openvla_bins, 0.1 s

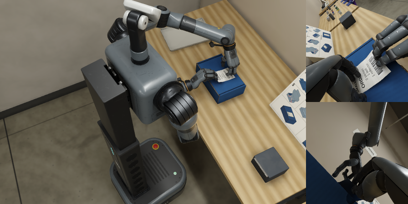R 330 -140 1632, 93 1 36, 27 -68 -68, 0, tips 17 42 123, 24 55 125, 6 54 124, -13 49 121. L 403 -182 1659, -4 39 92, -47 -82 32, 40, tips 17 -18 123, 26 -75 125, 6 -75 125, -13 -40 67. Base. Camera 2219, -5 -54 -84

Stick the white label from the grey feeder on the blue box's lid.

128 128 128 128 128 128 0 128 128 128 128 128 128 128 128 128 128 128 128 128 129 130 128 128 128 107 128 128 128 128 128 128 128 128 128 128 128 128 128 128 128
